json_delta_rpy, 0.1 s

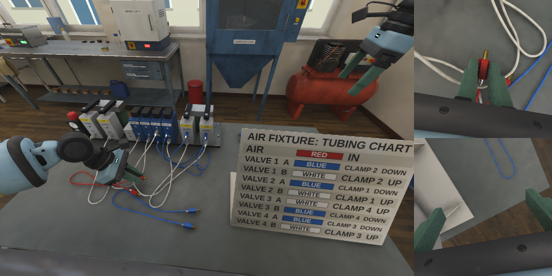R 622 -363 1190, 6 17 -98, 95 -31 0, 110. L 430 275 900, 12 -49 -87, -97 -22 0, 15. Base. Head 5 44. Camera 170 7 1368, 72 6 -69, 9 -100 0

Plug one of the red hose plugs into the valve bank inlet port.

{"left": {"position": {"x": 9.6, "y": 7.9, "z": 15.4}, "rotation": {"roll": 0.1, "pitch": 0.0, "yaw": 6.5}, "grip": 0.00}}
